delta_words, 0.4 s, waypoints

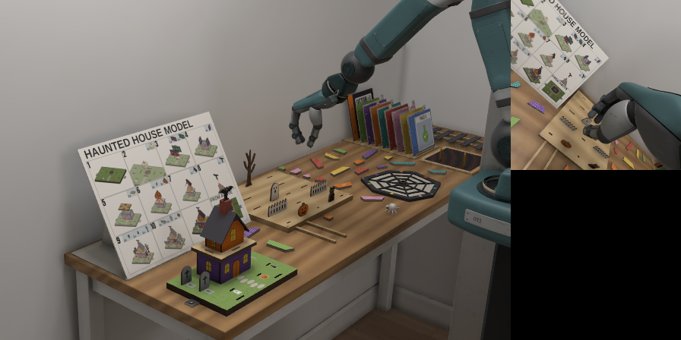R 140 582 1780, -2 100 7, -78 -6 62, 15, tips 15 32 125, 22 61 126, 4 62 126. Base. Camera 1620, 1 35 94, 100 -3 0

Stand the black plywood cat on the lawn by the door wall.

R tipaway 0 open 1t500500500i500501500m500501500 B397500499
